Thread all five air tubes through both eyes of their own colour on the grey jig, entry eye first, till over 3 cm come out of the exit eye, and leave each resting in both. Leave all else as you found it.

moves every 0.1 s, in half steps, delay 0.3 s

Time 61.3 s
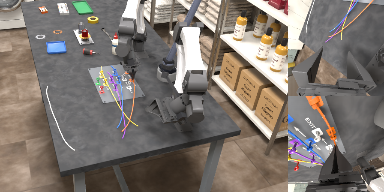C537 R496732588527594480595477521002 L518714505438578514569545557075

R494498512496498503500
R493498519496496503500
R494498515
R494498508
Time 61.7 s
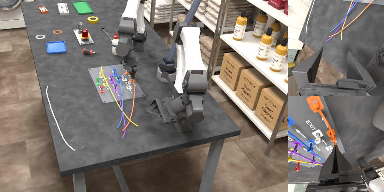C537 R496732590527594479595477522002 L518714505438578514569545557075

hold
hold
hold
R500500500500500500500
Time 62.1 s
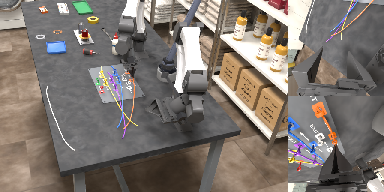C537 R496732592527594479595478523002 L518714505438578514569545557075

hold
hold
hold
R500500500
hold
hold
hold
R500500500500500500518
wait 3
R503502495
R508506475498498499500
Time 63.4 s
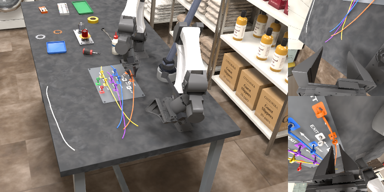C537 R496732592527594479595478523020 L518714505438578514569545557075

R512510455497494496500
R515516445497494496500
R513516453497494496500
R507510472
R505504487
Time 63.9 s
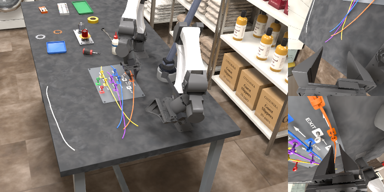C537 R497733587529594479594477525020 L518714505438578514569545557075

R502502492
hold
hold
R496504494
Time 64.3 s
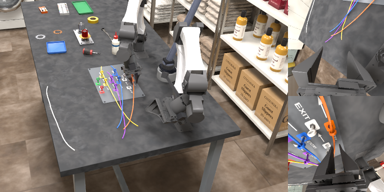C537 R498735582530593480593476527020 L518714505438578514569545557075

R490506493498500499480
R492506494
hold
R496504495
R496504498
R495500509
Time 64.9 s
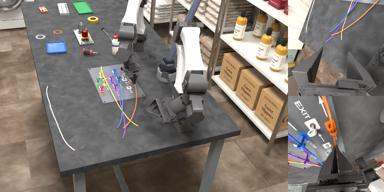C537 R497735582530593479593475527002 L518714505438578514569545557075

R495498522499500502500
R493496530
R492494532
R492494529
R492494525
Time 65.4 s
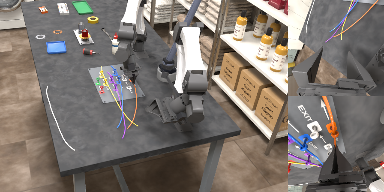C537 R497735584530593479593476527002 L518714505438578514569545557075

R495496518
R496500512500500500518
hold
hold
